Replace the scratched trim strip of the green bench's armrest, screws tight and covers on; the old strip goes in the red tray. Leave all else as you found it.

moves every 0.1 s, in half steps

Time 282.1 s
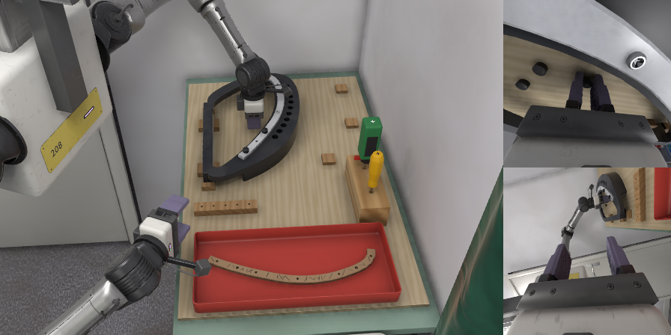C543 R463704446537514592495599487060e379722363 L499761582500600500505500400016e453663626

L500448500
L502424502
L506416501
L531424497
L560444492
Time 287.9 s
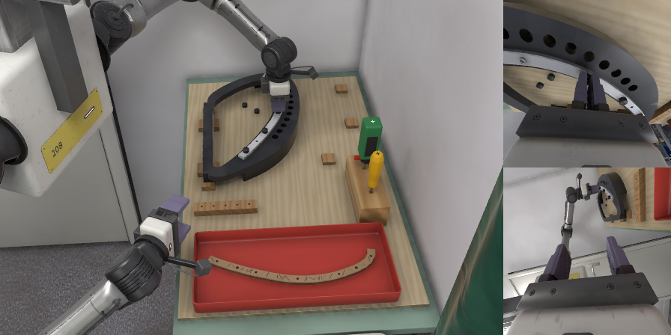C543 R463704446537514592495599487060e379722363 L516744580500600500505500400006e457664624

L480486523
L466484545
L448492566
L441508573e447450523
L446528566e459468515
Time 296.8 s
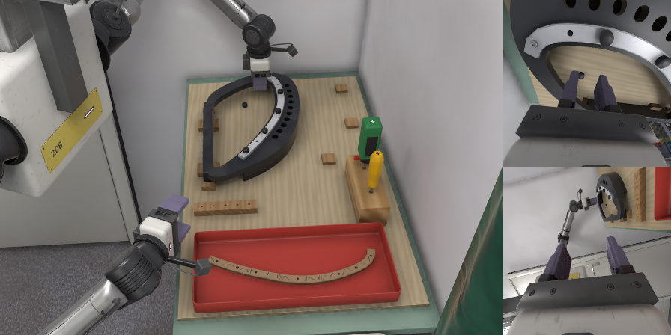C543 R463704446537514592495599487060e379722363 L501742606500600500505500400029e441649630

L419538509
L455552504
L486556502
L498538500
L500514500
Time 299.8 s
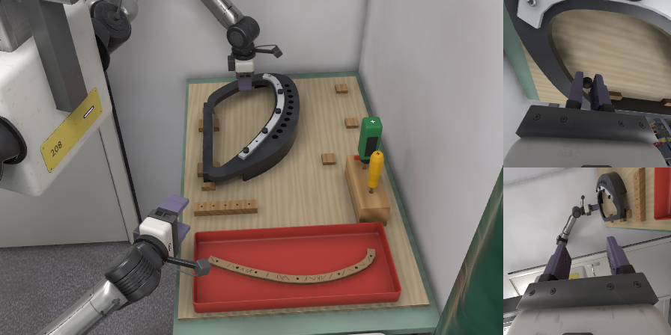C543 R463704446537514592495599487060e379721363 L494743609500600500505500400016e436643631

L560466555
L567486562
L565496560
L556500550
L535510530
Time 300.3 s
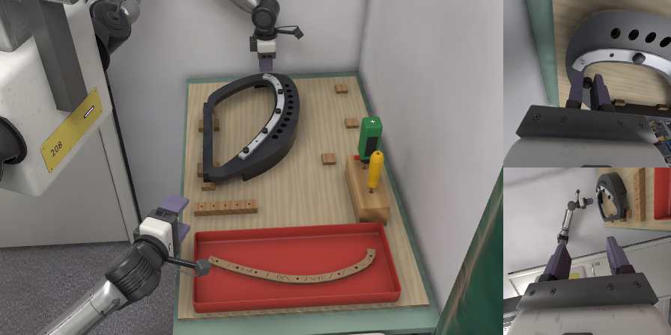C543 R463704446537514592495599487060e379721363 L510738624500600499505499400016e441648630

L514520513
L504518503
hold
hold
hold
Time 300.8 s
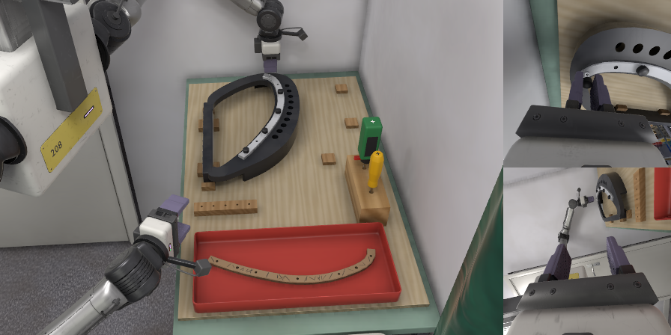C543 R463704446537514592495599487060e379721363 L512741625500600500505500400016e443650630

L500516500
L500530500
L500528498
L500518500500500500510
L500508500500500500507
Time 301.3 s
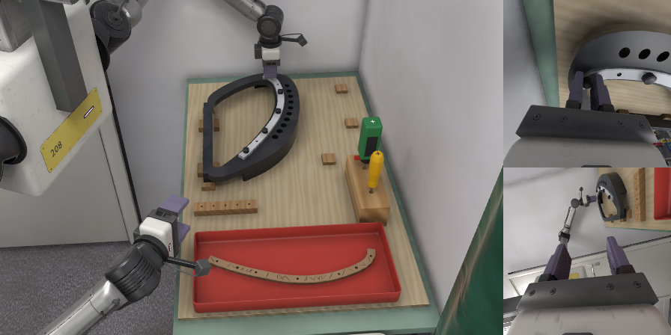C543 R463704446537514592495599487060e379721363 L512746625500600500505500400016e445652629

hold
hold
L500504500
hold
hold
hold
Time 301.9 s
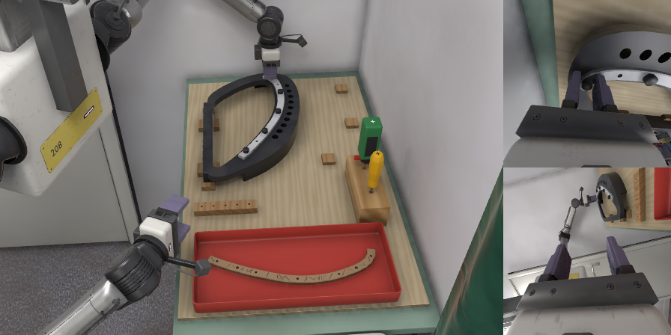C543 R463704446537514592495599487060e379721363 L512746625500600500505500400023e445653629

L498484500
L498470500
L500478500
L500492500
hold
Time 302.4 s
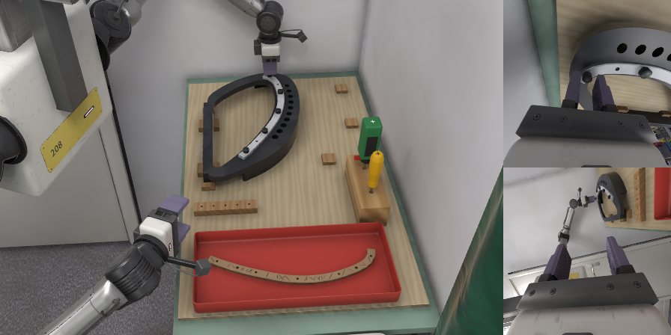C543 R463704446537514592495599487060e379721363 L512742625500600500505500400023e444651629

L500500500500500500485
hold
hold
hold
hold
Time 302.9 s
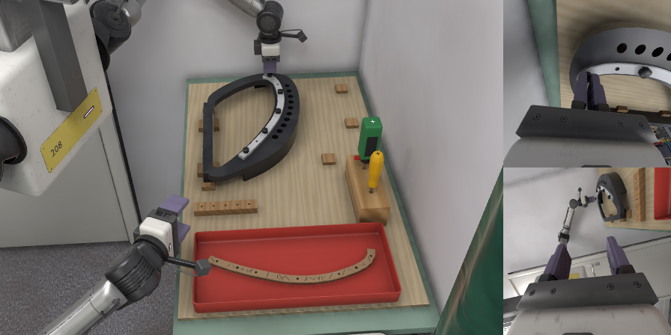C543 R463704446537514592495599487060e379721363 L512742625500600500505500400006e444651629

hold
L500502500
L498512500
L498524498
L497530495
L495534495
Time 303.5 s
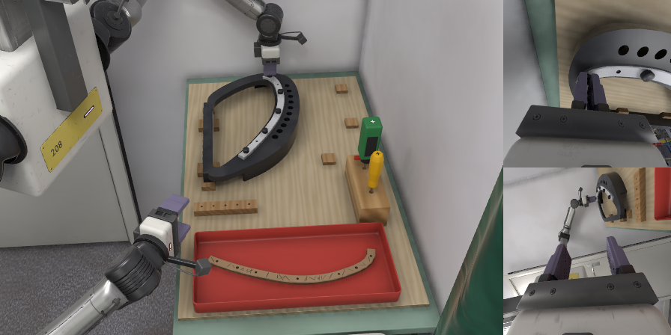C543 R463704447537514592495599487060e379721363 L512744625500600500506500400005e445651629

L493536495
hold
hold
hold
hold
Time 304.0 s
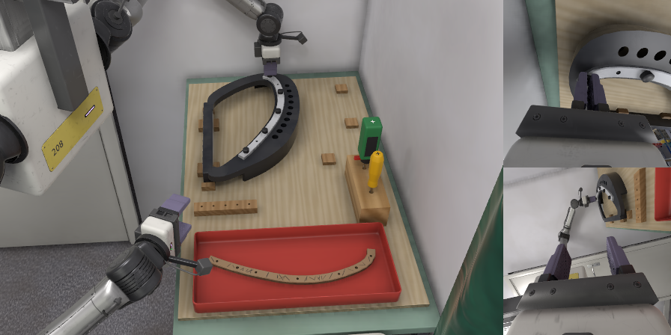C543 R463704447537514592495599487060e379721363 L512744626501600499506499400006e445651629

hold
hold
L490536490
hold
hold
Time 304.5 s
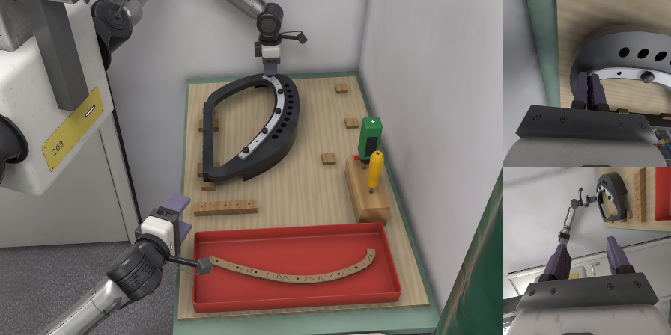C543 R463704447537514592495599487060e379721363 L512744626501600500506500400006e445651629

hold
L491526490
L491516490
L493506493
L493494495500500502540
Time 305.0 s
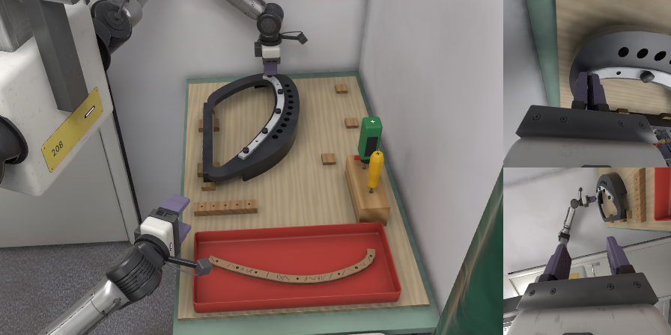C543 R463704447537514592495599487060e379722363 L512744626500600500505500400005e445652629

L484474485500500500540e481490507
L476452474500500500540e466472508
L461440457500500500540
L445436444500500500540
L438434437500500500540
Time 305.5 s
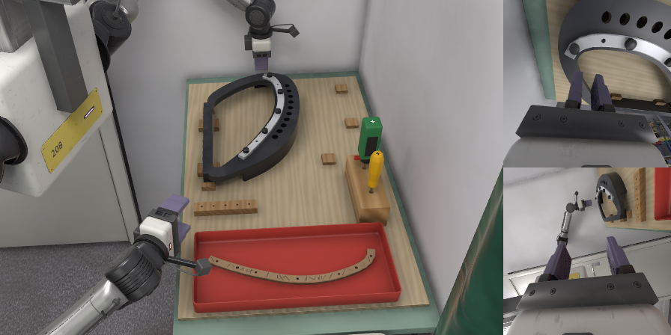C543 R463704446537514592495599487060e379722363 L503732616500600500505500400022e435643631

L438434435500500502540
L440432435500500502540
L440434437498500500540
L447442444498500500540e452470498
L455452454500500502536
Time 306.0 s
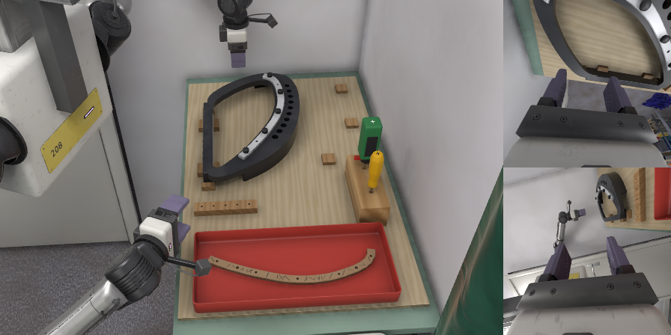C543 R463704446537514592495599487060e379722363 L487714600500600500505500400067e421631631

L474474473
hold
L502500498498500500500
L502500500
hold
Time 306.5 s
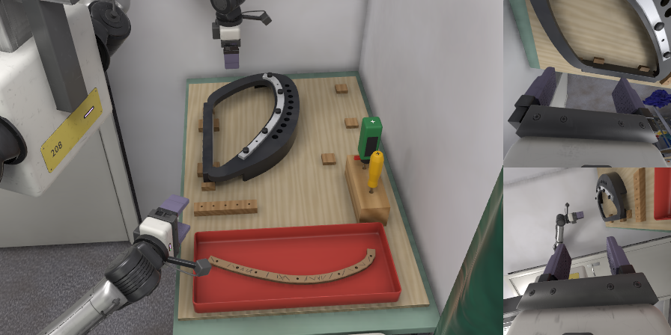C543 R463704446537514592495599487060e379722363 L484711596500600500505500400094e419629630

hold
hold
hold
hold
hold
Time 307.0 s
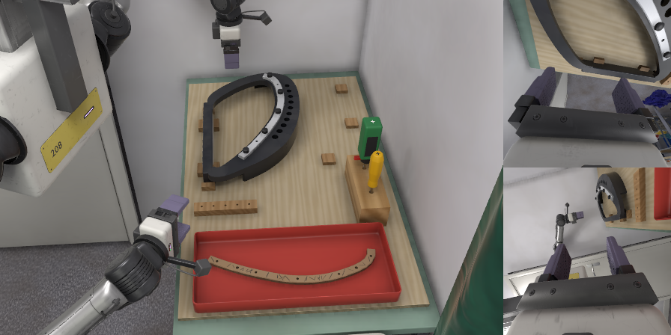C543 R463704446537514592495599487060e379722363 L484711596500600500505500400094e419629630

hold
hold
hold
hold
hold
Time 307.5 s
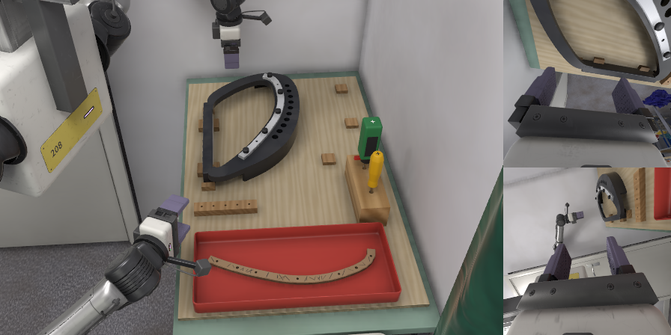C543 R463704446537514592495599487060e379722363 L484711596500600500505500400094e419629630

done
